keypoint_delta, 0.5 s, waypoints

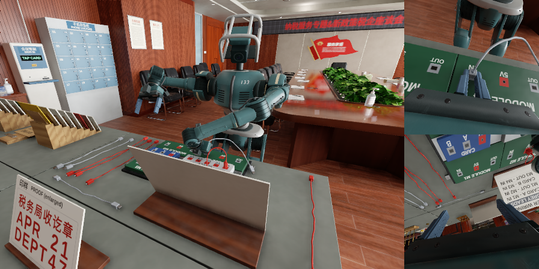R -265 245 883, -18 77 -61, 88 -14 -45, 110. L 16 463 883, 34 68 65, 89 0 -46, 15. Base. Camera 512, 0 38 92, 100 1 0

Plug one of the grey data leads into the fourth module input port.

R498500499501501499501501499 L501500502511502493488502505 B500500500
